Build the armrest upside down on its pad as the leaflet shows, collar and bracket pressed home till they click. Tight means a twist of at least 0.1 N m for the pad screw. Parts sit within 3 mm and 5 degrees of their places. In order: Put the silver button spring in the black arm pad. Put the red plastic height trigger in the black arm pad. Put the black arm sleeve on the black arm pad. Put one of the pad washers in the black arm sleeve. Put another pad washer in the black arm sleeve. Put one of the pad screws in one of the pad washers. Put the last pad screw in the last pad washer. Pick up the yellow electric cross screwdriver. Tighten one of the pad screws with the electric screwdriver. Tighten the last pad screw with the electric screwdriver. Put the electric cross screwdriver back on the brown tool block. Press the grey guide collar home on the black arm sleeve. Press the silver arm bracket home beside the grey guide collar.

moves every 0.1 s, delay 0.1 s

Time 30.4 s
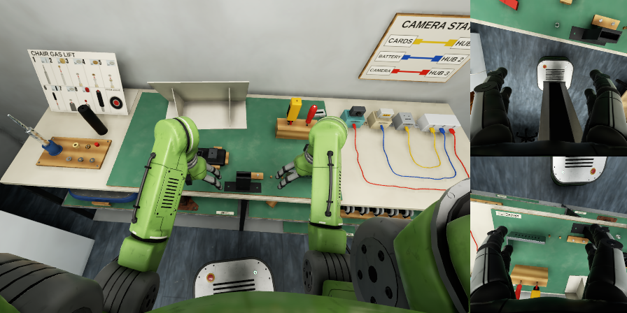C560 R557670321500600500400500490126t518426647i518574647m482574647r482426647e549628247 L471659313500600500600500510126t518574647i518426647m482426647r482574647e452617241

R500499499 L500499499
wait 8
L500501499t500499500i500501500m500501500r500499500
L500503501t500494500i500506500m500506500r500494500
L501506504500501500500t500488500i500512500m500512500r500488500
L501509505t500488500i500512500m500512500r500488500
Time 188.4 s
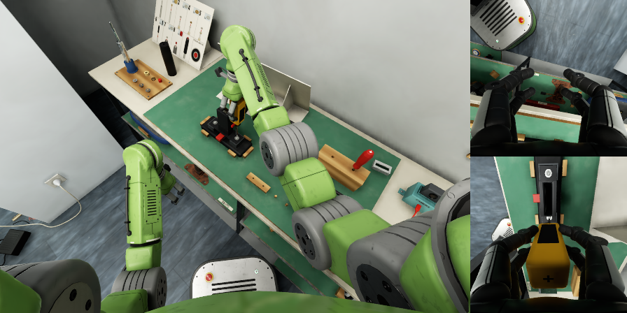C560 R503648377499600500567501574030t519477646i518524646m482526646r482475645e529598305 L443686316500600500412500547046t518531647i518469647m482469647r482531646e450641241

R501504498i503455475m503452471r503547471
Ri503455475m503452471r503547471
Ri503455475m503452471r503547471
R501504498i503455475m503452471r503547471
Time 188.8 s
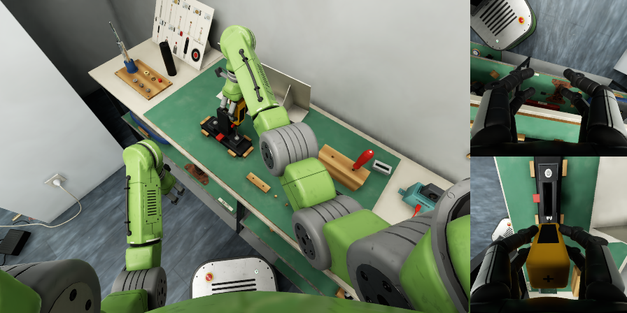C560 R503649377499600500567501574030t519477646i518524646m482526646r482475645e529598305 L443686316500600500412500547046t518531647i518469647m482469647r482531646e450641241

Ri503455475m503452471r503547471
Ri503456475m503452471r503547471
R501504498i503455475m503452471r503547471
Ri503455475m503452471r503547471
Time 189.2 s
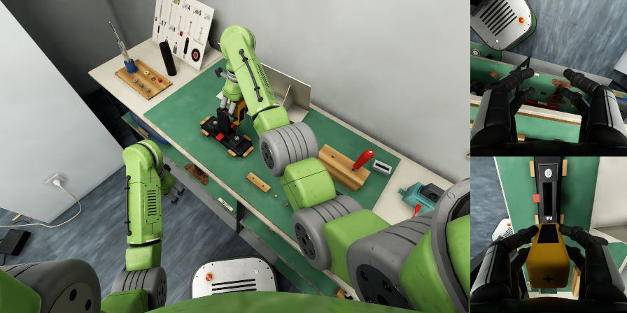C560 R503649377499600500567501574030t519477646i518524646m482526646r482475645e529598305 L443686316500600500412500547046t518531647i518469647m482469647r482531646e450641241

Ri503455475m503452471r503547471
R501505498i503455475m503452471r503547471
Ri503456475m503452471r503547471
Ri503456475m503452471r503547471
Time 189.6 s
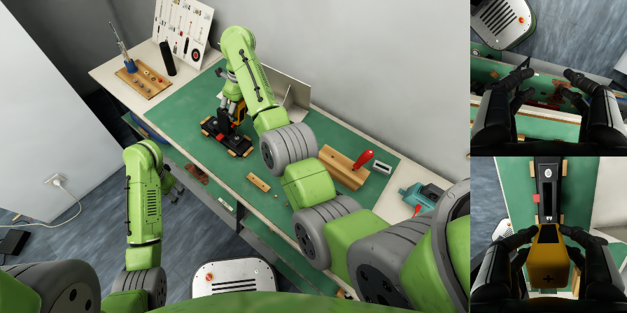C560 R503649377499600500567501574030t519477646i518524646m482526646r482475645e529598305 L443686316500600500412500547046t518531647i518469647m482469647r482531646e450641241

Ri503455475m503452471r503547471
Ri503455475m503452471r503547471
Ri503455475m503452471r503547471
Ri503456475m503452471r503547471
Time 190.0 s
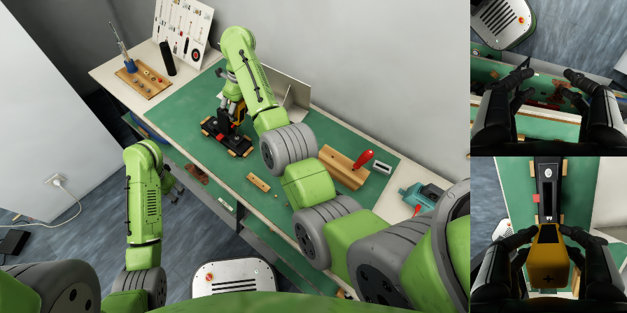C560 R503649377499600500567501575030t519477646i518524646m482526646r482475645e529598305 L443686316500600500412500547046t518531647i518469647m482469647r482531646e450641241

Ri503456475m503452471r503547471
Ri503456475m503452471r503547471
Ri503456475m503452471r503547471
R501504498t499531486i503456475m503452471r503547471
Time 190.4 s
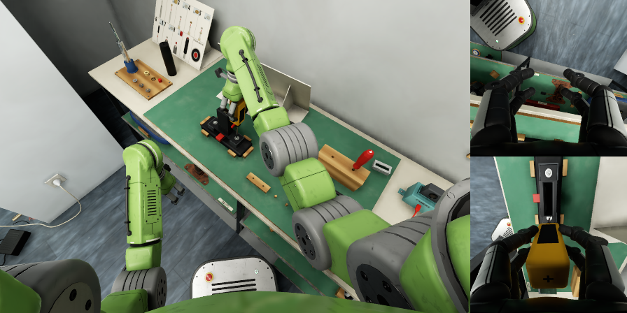C560 R503649377499600500566501575030t518477646i518524646m482526646r482475645e529598305 L443686316500600500412500547046t518531647i518469647m482469647r482531646e450641241

Ri503456475m503452471r503547471
Ri503456475m503452471r503547471
Ri503456475m503452471r503547471
Ri503456475m503452470r503547470
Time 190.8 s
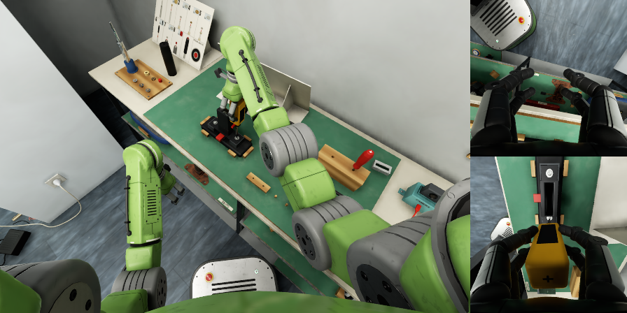C560 R503649377499600500565501576031t518477646i518523646m482526646r482475645e529598305 L443686316500600500412500547046t518531647i518469647m482469647r482531646e450641241

R502505498i503456475m503452470r503547470
Ri503456475m503452471r503547471
Ri503456475m503452471r503547471
Ri503456475m503452471r503547471
R501505498i503456475m503452471r503547471
Ri503456475m503452471r503547471
Ri503456475m503452471r503547471
Ri503456475m503452471r503547471
Ri503456475m503452471r503547471
Ri503456475m503452471r503547471
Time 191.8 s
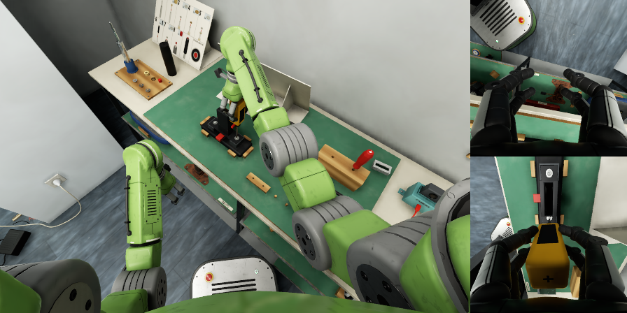C560 R503649377499600500566501575030t518477646i518523646m482526646r482475645e529598305 L443686316500600500412500547046t518531647i518469647m482469647r482531646e450641241

Ri503456475m503452471r503547471
Ri503456475m503452471r503547471
Ri503456475m503452471r503547471
Ri503456475m503452471r503547471
Ri503456475m503452471r503547471
R501502498i503456475m503452471r503547471
R501500498i503456475m503452471r503547471
R501500498500499500500i503456475m503452471r503547471
R501500498500497500500i503456475m503452471r503547471
R501500498500495500500i503456475m503452471r503547471
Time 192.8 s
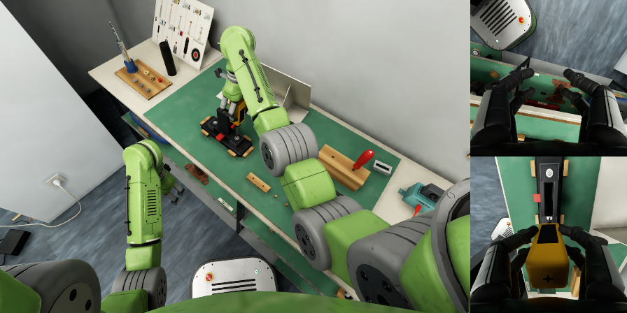C560 R503649376499600500564501577030t518477646i518524646m482526646r482475645e529598304 L443686315500600500412500547046t518531647i518469647m482469647r482531646e450641240

R501500498500493500500i503456475m503452471r503547471
R501500499i503456475m503452471r503547471
Ri503456475m503452471r503547471
Ri503456475m503452471r503547471
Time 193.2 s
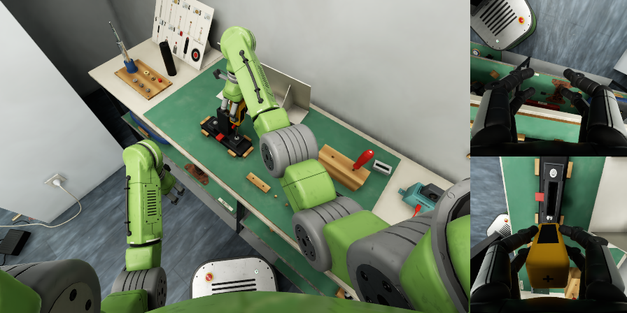C560 R503649377499600500559501581030t518477646i518524646m482526646r482475645e529598304 L443686315500600500412500547046t518531647i518469647m482469647r482531646e450641241

Ri503456475m503452471r503547471
R501499498i503456475m503452471r503547471
R501496498i503456475m503452471r503547471
R501491499i503456475m503452471r503547471
R501484499i503456475m503452471r503547471
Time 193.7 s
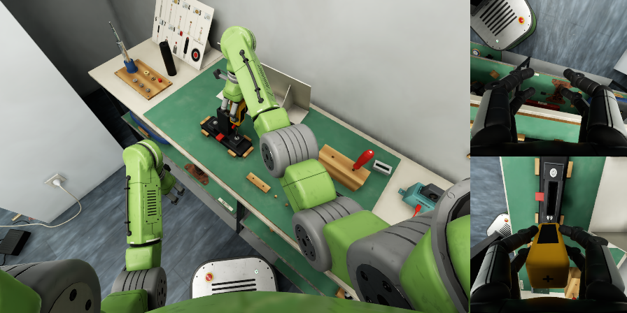C560 R504648376499600499559501581030t518477646i518524646m482526646r482475645e529598304 L443686315500600500412500547046t518531647i518469647m482469647r482531646e450641240

R504480498i503456475m503452471r503547471
R516480494i503456475m503452471r503547471e507495497
R530484491500501500500i503456475m503452471r503547471e514501494
R542489488i503456475m503452471r503547471
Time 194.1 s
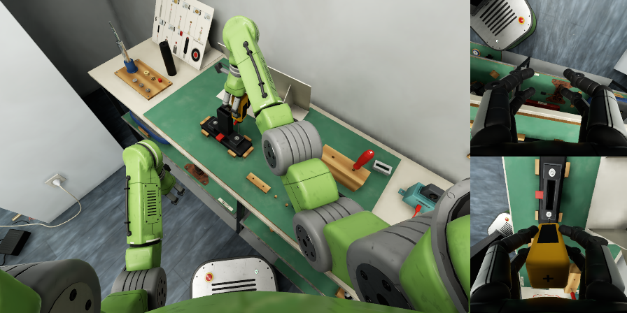C560 R508641375499600500559501581030t518477646i518524646m482526646r482475645e532596302 L443686315500600500412500547046t518531647i518469647m482469647r482531646e450641240

R551493486499502500500i503456475m503452471r503547471
R553496485499502499500i503456475m503452471r503547471
R552497485500502499500i503456475m503452471r503547471e523499484 Le500501501
R552499485500502500500i503456475m503452471r503547471e522496484 Le500502501
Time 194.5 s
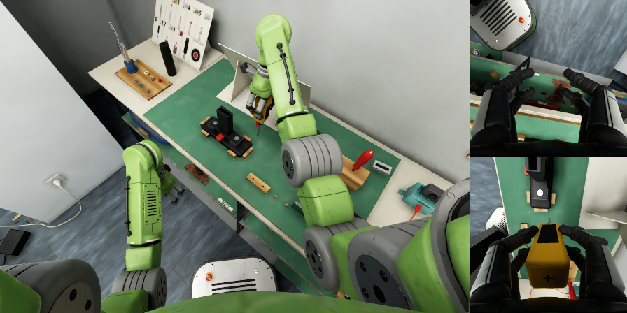C560 R529639369499600500561501579030t518477646i518524646m482526646r482475645e542598294 L443686315500600500412500547046t518531647i518469647m482469647r482531646e450641240

R552499485i503456475m503452471r503547471
R552499485499501499500i503456475m503452471r503547471
R552500485499502499500i503456475m503452471r503547471
R552500485500502500500i503456475m503452471r503547471
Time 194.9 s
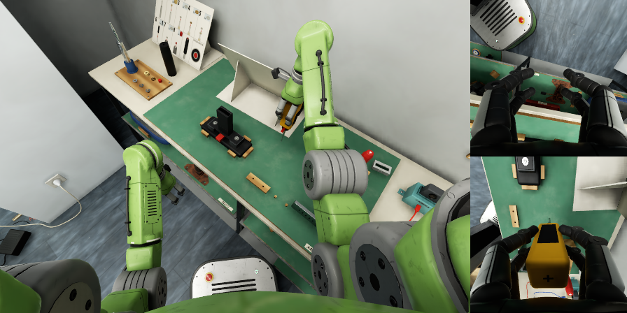C560 R549639364499600500563501578030t518477646i518524646m482526646r482475645e549598289 L443686315500600500412500547046t518531647i518469647m482469647r482531646e450642241

R552500485500502500500i503456475m503452471r503547471
R552501485i503456475m503452471r503547471
R551501485500502499500i503456475m503452471r503547471e518506496
R550501485i503456475m503452471r503547471e518506497
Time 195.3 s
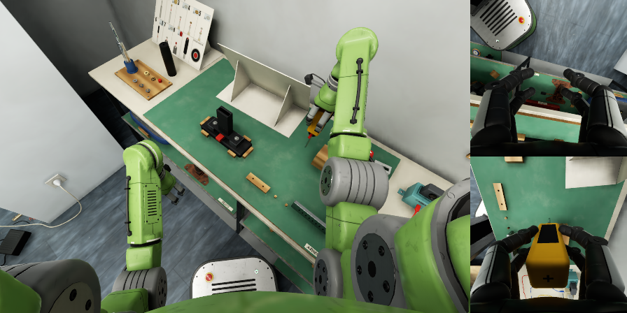C560 R575640357498600500565501576030t518477646i518524646m482526646r482475645e559600284 L443686316500600500412500547046t518531647i518469647m482469647r482531646e450642241

R547500486500501499500i503456475m503452471r503547471e518505499 Le500500501
R540499488500501499500i503456475m503452471r503547471
R529500491500501500500i503456475m503452471r503547471
R514499495i503456475m503452471r503547471
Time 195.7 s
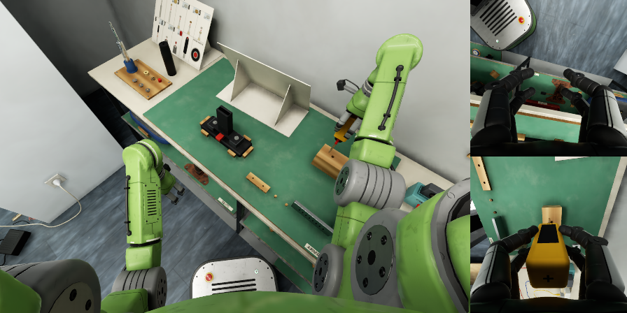C560 R594641351498600500567501575030t518477646i518524646m482526646r482475645e566601283 L443686315500600500412500547046t518531647i518469647m482469647r482531646e449641241

Ri503456475m503452471r503547471
Ri503456475m503452471r503547471
R498497499500500499500i503456475m503452471r503547471
Ri503456475m503452471r503547471
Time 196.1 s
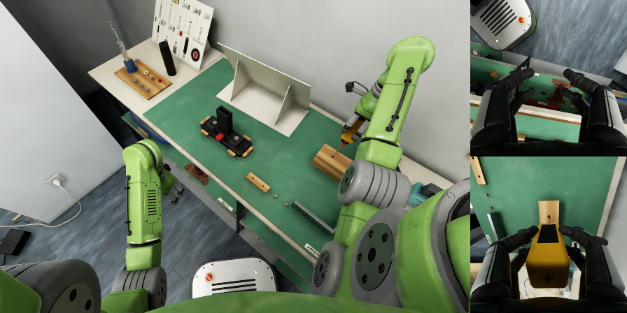C560 R596641351498600500567501574030t518477646i518524646m482526646r482475645e566601283 L443686315500600500412500547046t518531647i518469647m482469647r482531646e449641241

Ri503456475m503452471r503547471
Ri503456475m503452471r503547471
Ri503456475m503452471r503547471
Ri503456475m503452471r503547471
Ri503456475m503452471r503547471
Ri503456475m503452471r503547471
Ri503456475m503452471r503547471
R499498498i503456475m503452471r503547471
Ri503456475m503452471r503547471
Ri503456475m503452471r503547471
Ri503456475m503452471r503547471
Ri503456475m503452471r503547471
Ri503456475m503452471r503547471
R498503499i503456475m503452471r503547471
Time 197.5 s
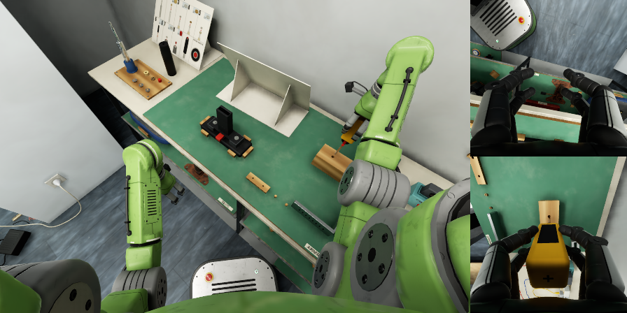C560 R596641351499600500567501574030t518477646i518524646m482526646r482475645e566601283 L443686315500600500412500547046t518531647i518469647m482469647r482531646e450641241

R497509499i503456475m503452471r503547471
R497511499i503456475m503452471r503547471
R498510499i503456475m503452471r503547471
R499506499i503456475m503452471r503547471
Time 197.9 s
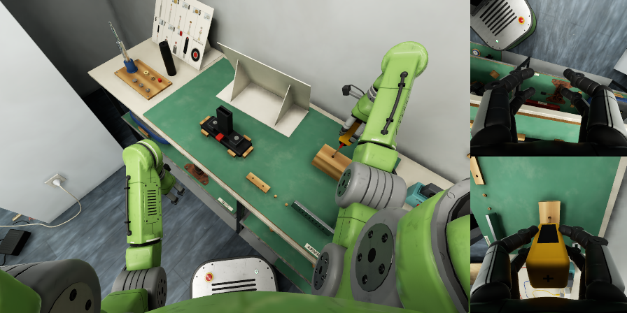C560 R595645351499600500567501574030t518477646i518524646m482526646r482475645e566604283 L443686315500600500412500547046t518531647i518469647m482469647r482531646e450641241

Ri503456475m503452471r503547471
Ri503456475m503452471r503547471
Ri503456475m503452471r503547471
Ri503456475m503452471r503547471
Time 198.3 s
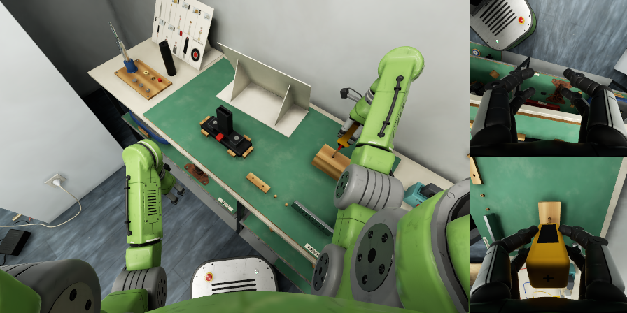C560 R595647351499600500567501574030t518477646i518524646m482526646r482475645e565605283 L443686315500600500412500547046t518531647i518469647m482469647r482531646e450641241

R499506499i503456475m503452471r503547471
R499517499i503456475m503452471r503547471
R499524499i503456475m503452471r503547471
R499524499i503456475m503452471r503547471
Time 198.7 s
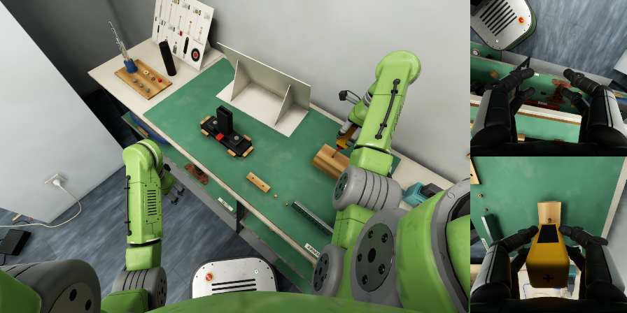C560 R595652351499600500567501574030t518477646i518524646m482526646r482475645e565609282 L443686316500600500412500547046t518531647i518469647m482469647r482531646e450641241

R499521498i503456475m503452472r503547471
R499514498i503456475m503452472r503547471
R499507498i503456475m503452472r503547471
R499501499i503456475m503452472r503547471
